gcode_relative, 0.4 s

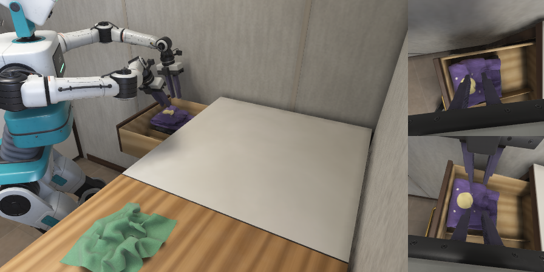R 533 189 805, 44 27 -85, 68 -72 13, 28. L 602 265 808, 15 -8 -99, 68 -72 16, 28. Base. Camera 341 -1152 1417, 24 83 -51, 96 -28 -1

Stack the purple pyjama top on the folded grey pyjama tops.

T1 G91 G1 X21.6 Y-22.1 Z-21.9 A2.0 B-0.3 C0.4 S32.5
T2 G91 G1 X23.5 Y-14.5 Z-25.0 A2.1 B-1.8 C0.8 S31.1
